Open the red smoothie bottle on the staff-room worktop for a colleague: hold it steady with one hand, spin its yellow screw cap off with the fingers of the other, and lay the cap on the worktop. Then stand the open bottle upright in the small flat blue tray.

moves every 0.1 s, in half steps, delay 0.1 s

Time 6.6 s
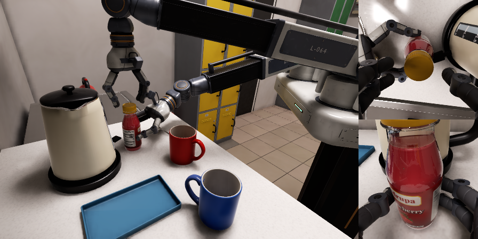C526 R463581387435537434429500570047t500466645i512530646m488530646e526552434 L462553385500600500421500438056t500537646i512464647m488464647e487496385

R503500501 L503516501t500495500i500505500m500505500
L503512501t500495500i500505500m500505500
R503502501 L503506501t500495500i500506500m500506500
R503504501 Lt500494500i500506500m500506500
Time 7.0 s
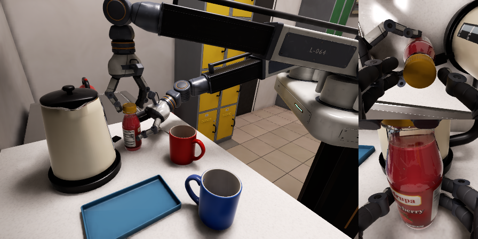C526 R463581387435537434429500570047t500466645i512530646m488530646e526552434 L462556385500600500421500438044t500531646i512470647m488470647e487499385

Lt500494500i500506500m500506500
Lt500499500i500506500m500506500
Li500506500m500506500
Li500506500m500506500
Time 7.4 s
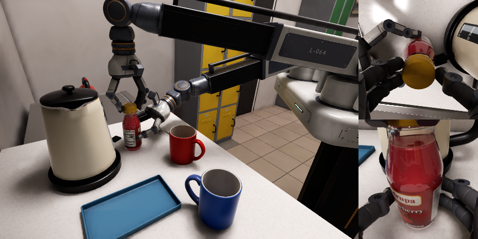C526 R463581387435537434429500570047t500466645i512530646m488530646e526552434 L462556385500600500421500438035t500529646i512476647m488477647e487499385

Li500501500m500506500
Lt500498499i500502499m500501499
L502498499500492500500t500489497i500508497m500506497
L500498500500484500500t500480494i500515495m500513495
R501504502 L500496500500476500500t500480494
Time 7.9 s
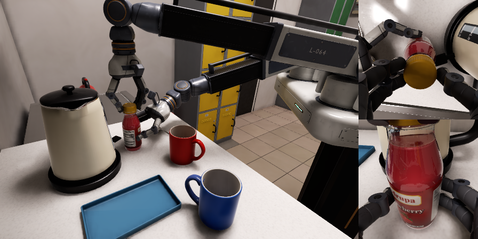C526 R463581387435537434429500570047t500466645i512530646m488530646e526552434 L462556385500600500423500436032t500528645i512478647m488479646e487499385

L501496502500470500500t500479493i500516495m500516495
L501496502500462500500t500477492i500518494m500518494
L500496500500454500500t500475491i500520493m500520493
L502496499500444500500t500475490m500519493
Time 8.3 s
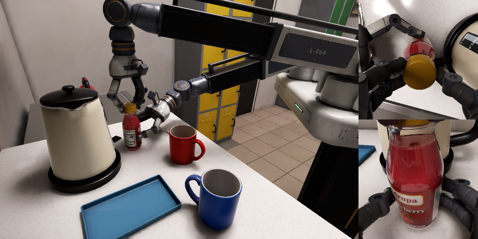C526 R463581387435537433428500569047t500467645i512530647m488531646e526552434 L462556385500600500436500423031t500527645i512478647m488480646e487499385

L503496498500436500500m500517494
L503496498498428501500m500516494
L503496498498426501500
L503496498500448500500
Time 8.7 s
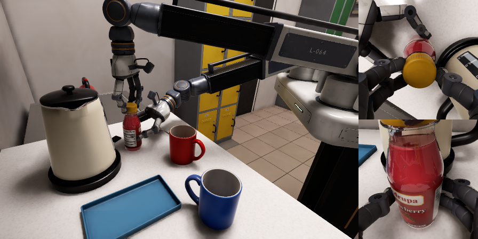C526 R463581387436537433428500569046t500467644i512530647m488531646e526552434 L462556385500600500480500402030t500527645i512478647m488481646e487499386

hold
L503498498500494500500
hold
hold
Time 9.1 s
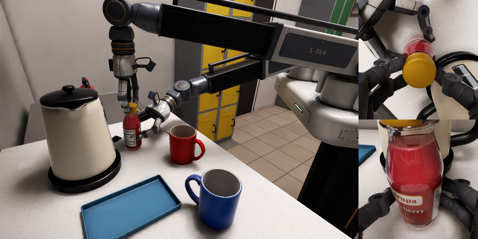C526 R463581387435537433428499570046t500467644i512530647m488531646e526552434 L462556385500600501497501400030t500527645i512478647m488481646e487499385

L502498499499476498500
L499496498499448498500t500479493i500519494m500514495
L499496498499420498500t500481493i500517494m500513495
L501496497498404501500t500482494m500512496
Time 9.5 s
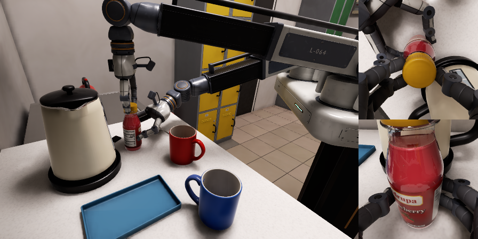C526 R463581387435537434428500570046t500467644i512530647m488531646e526552434 L461556385500600500514500401030t500527645i512477647m488481646e486499385

L502496496498396501500t500486496i500515495m500509497
L505496497500394500500
L505496497500392500500
L505496497500392500500
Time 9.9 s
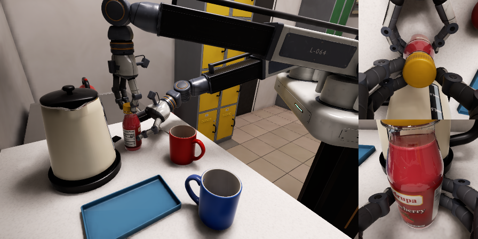C526 R463581387435537434428500570046t500467644i512530647m488530646e526552434 L461556384500600500581500442031t500527645i512477647m488481646e486499384

L503496498500392500500
L504496500499394498500
L505496501499394498500
L505496501500394500500
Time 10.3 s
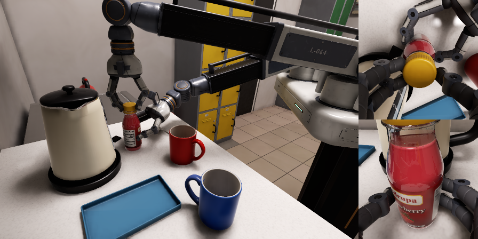C526 R463581387435537434429500570046t500467644i512530647m488530646e526552434 L462556384500600500599500515031t500527645i512477647m488481646e487499384

L505496501500394500500
L505496501500394500500
L505496501500392500500t500490497i500511496m500505498
L504496502500392500500t500488497i500512496m500506498
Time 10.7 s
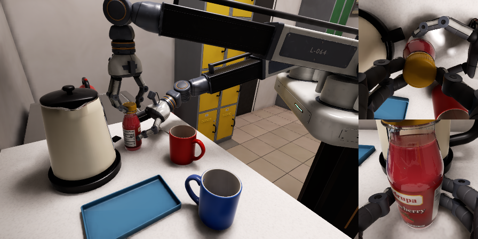C526 R463581387435537434429500570046t500467644i512530647m488530646e526552434 L463555384500600500562500579031t500527645i512477647m488481646e488499384

L504496502500394500500t500490497m500505498
L505496504500394500500i500511497
L502496503500394500500t500489497
L502496503500392500500
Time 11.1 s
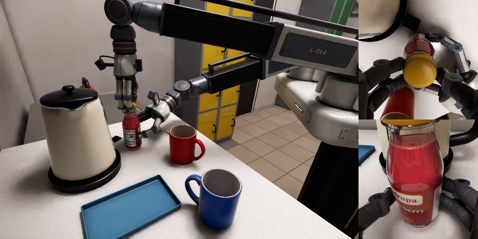C526 R463581387435537434429500570046t500467644i512530647m488530646e526552434 L463555384500600500500500600031t500528645i512477647m488481646e488499385

L502496503500392500500
L502496503500394500500
L499496503500394500500
L499496503500396500500
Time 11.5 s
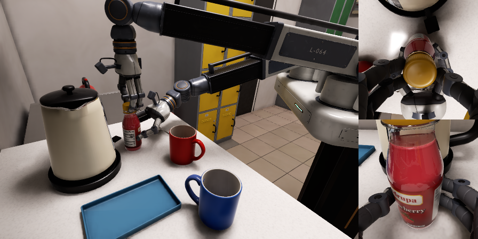C526 R463581387435537434429500570046t500467644i512530647m488530646e526552434 L463555385500600500430500572031t500528645i512477647m488481646e488498385

Rt500524494m500479495 L501496502500418500500t500488497i500512497m500506499
L501496502500444500500t500487496i500513496m500507498
L500494500500470500500t500488497i500512497m500506499
L500492500t500489497i500511497m500505499
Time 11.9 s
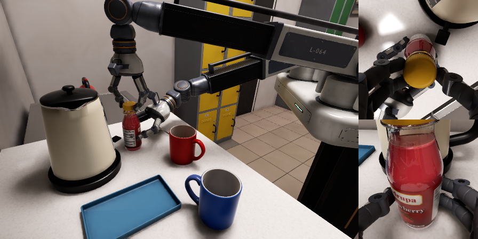C526 R463581387435537434429500570046t500466645i512530647m488530646e526552434 L463555386500600500402500518031t500528645i512478647m488481646e487498386

R502504499
L503496501
hold
hold
hold
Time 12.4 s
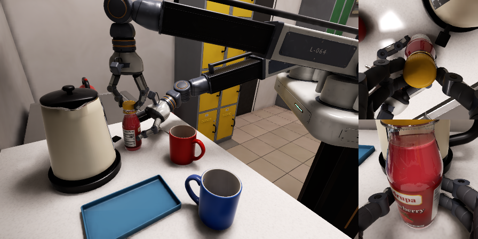C526 R463581387435537434429500570046t500466645i512530647m488530646e526552434 L462554385500600500401500516031t500528645i512477647m488481646e487498386

hold
L500498500
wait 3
L503482501
L505464497
L515458482
L528466461502502499500
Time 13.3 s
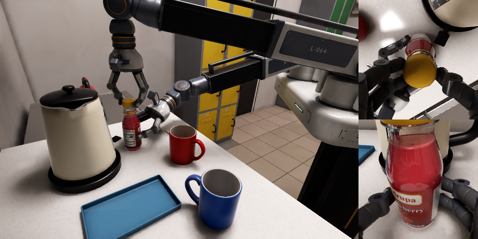C526 R463581387435537434429500570046t500466645i512530647m488530646e526552434 L463551385500600500401500516031t500528645i512477647m488481646e487495385

L537494439
L539526429500500500500
L535562436500498500500
L526582453500496500500
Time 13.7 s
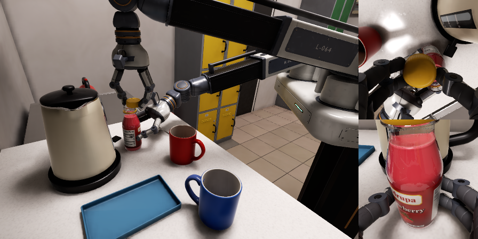C526 R463581387435537434429500570046t500466645i512530647m488530646e526552434 L470552372500600501401500517031t500528645i512477647m488481646e495497373

L516592468498496501500
L512590477498496501500
L509582483
L506572487498498501500
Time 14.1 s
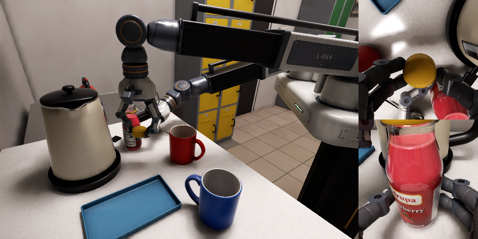C526 R463581387435537434429500570046t500466645i512530647m488530646e526552434 L473571366500600501401500514031t500528645i512477647m488481646e498513369

L503564494498498501500
L502556496
L502544499
L502536499
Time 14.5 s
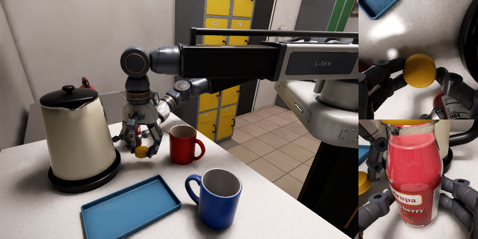C526 R463581387435537434429500570046t500466645i512530647m488530646e526552434 L474584364500600500401500513031t500528645i512477647m488481646e499524368

L503526501
L503518501
hold
L500500500
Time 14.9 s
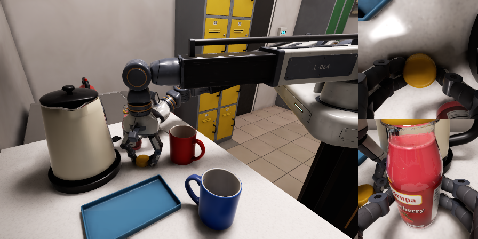C526 R463581387435537434429500570046t500466645i512530647m488530646e526552434 L474589364500600500401500513031t500528645i512477647m488481646e499527368

Ri500478493m500480495 Lt500488497i500512497m500506498
Lt500486496i500514496m500508498
Rt500519496i500484496m500485497 Lt500489497i500511497m500506498
R504500500t500506499i500494499m500495499 L501498502t500496499i500504499m500502499
R507498500t500499500i500501500m500501500 L503494501t500501500i500499500m500499500
R505496501t500498500i500502500m500502500 Lt500502500i500498500m500498500
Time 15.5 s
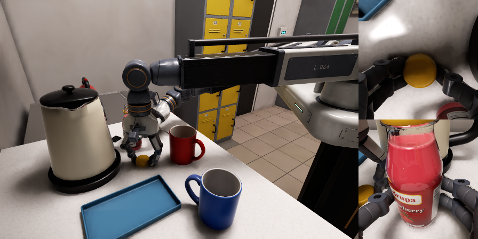C526 R463581387435537434429500570048t500465645i512531647m488531646e526552434 L474589364500600500401500513032t500528645i512477647m488481646e499527368

R505496501t500497500i500503500m500503500 L503490501t500503500i500497500m500496500
Rt500497500i500503500m500503500 L501476502t500504500i500496500m500495500
R504494502t500488500i500514499m500513500 L502458499498504501500t500511500i500487500m500484500
R514488513t500481500i500521499m500520500 L501440486492518507500t500519500i500480500m500477500
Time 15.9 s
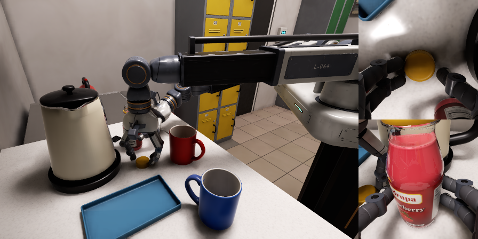C526 R464581387435537434429500570060t500460645i512537647m488536647e527552434 L474585364500600499401500514044t500534646i512471647m488474647e499523368

R525482527500498500500i500520500m500520500 L502428471485536513500t500524500i500475500m500472500
R538474545500494500500t500490500i500512500 L510426473476550519500t500516500
R544468560502488499500 L519430484472556523500t500507499
R541466571506478499500m500502500 L533434509468554525500
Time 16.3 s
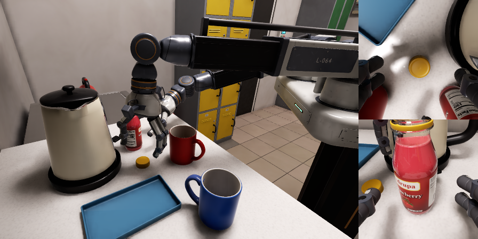C526 R470577395438538431426500567095t500443646i512555647m488555647e532548443 L475571359485598487411492545091t500555646i512448647m488447647e509513370

R533468573510468497500 L540438530468548525500
R525470571509464495500 L541444548467542524500
R521472569509464495500 L536454558468536525500
R519472565510464497500 L524468565469532527500
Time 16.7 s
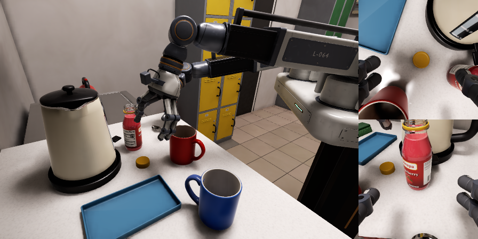C526 R476571410457544421412498548096t500443646i512556647m488556647e528540460 L482559367462589474431492572091t500555645i512447647m488446647e530508384

R518474563510464497500 L512482569469528527500
R516474560509466495500 L499498570469524527500
R515476558509466495500 L487512570474522527500
R516478551510470497500 L477522564478518526500
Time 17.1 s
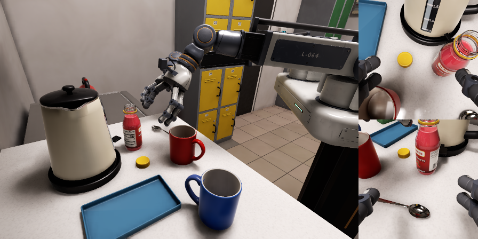C526 R480567421475550417404499528096t500443646i512556647m488556647e521534470 L482558379443575466445497584091t500555645i512447647m488446647e541513396

R513482543508474498500 L472526556482514524500
R512484532505480497500 L475526545484510521500
R509488527503484498500 L480522533488508516500
R506492515 L489512518
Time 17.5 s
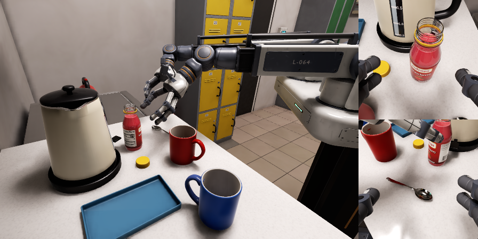C526 R483564430492554416400500510096t500443646i512556647m488556647e513528479 L476564391428559463454500589091t500555645i512446647m488446647e544526408

L497502506
R502496499
hold
hold
hold
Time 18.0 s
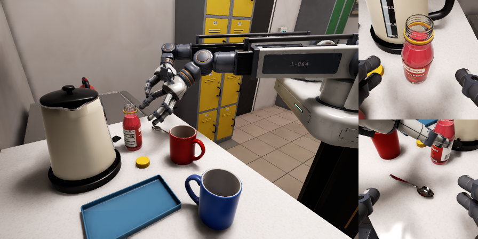C526 R483563431493554416400500508096t500443646i512556647m488556647e512528480 L475564391427558463455500589091t500555645i512446647m488446647e544527408

R502498499 L503498498498500501500
R501498497 L503496498
hold
hold
hold
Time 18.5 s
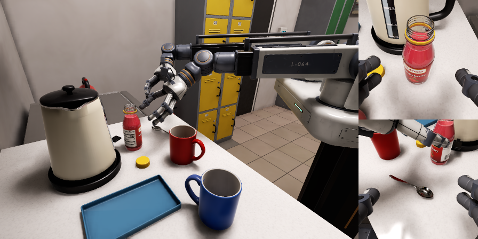C526 R483563430493554416400500508096t500443646i512556647m488556647e512528479 L475564391427557463455500589091t500555645i512446647m488446647e544527408

L485512490t500492501i500504500m500505500
L467526480
L455534475t500494500i500504500m500505500
L458532476t500499500i500504500m500505500
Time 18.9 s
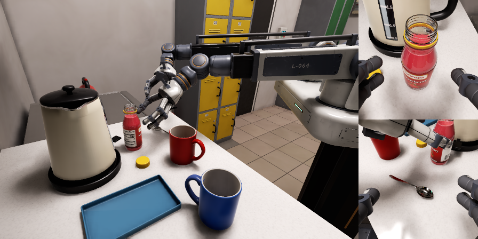C526 R483563430493554416400500508096t500443646i512556647m488556647e512528479 L470568388427557463454500589081t500548646i512449647m488450647e541530407

L466524481i500504500m500505500
L476518486t500499500i500504500m500505500
L489508493t500498500i500504500m500505500
Lt500497500i500505500m500505500
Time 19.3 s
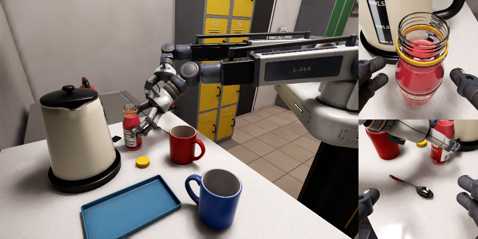C526 R483563430493554416400500508096t500443646i512556647m488556647e512528479 L463573385427557463455500589075t500547646i512454647m488456647e532535404

Lt500497500i500505500m500505500
L503496501t500497500i500505500m500505500
Lt500497500i500505500m500505500
Lt500496500i500505500m500505500
